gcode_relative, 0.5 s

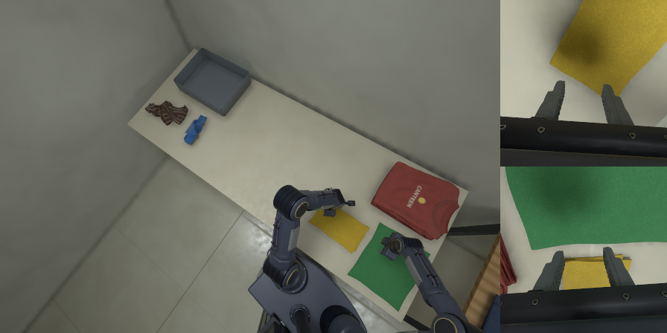R 464 -79 124, 0 0 -100, -99 -17 0, 50. L 421 219 107, -1 -4 -100, -80 -59 3, 48. Base. Camera 140 266 1341, 13 30 -94, 71 -69 -13

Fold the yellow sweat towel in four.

T1 G91 G1 X-0.7 Y-60.6 Z-0.5
T2 G91 G1 X-6.8 Y1.9 Z-11.9 A-1.2 B1.3 C19.0 S47.8
